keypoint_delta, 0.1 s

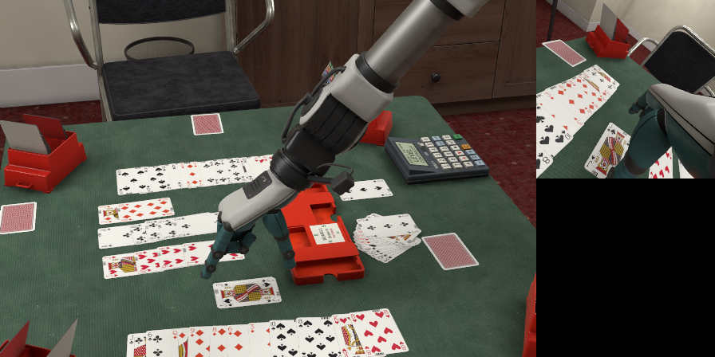R -31 683 939, -4 100 -1, -97 -4 -25, 72, tips 16 -13 123, 15 105 124, 6 44 78, -10 40 66. Camera 735, 0 50 87, 100 0 0

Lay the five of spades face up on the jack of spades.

R500500500496500499504500501t500500500i500500500m500499497r500500500
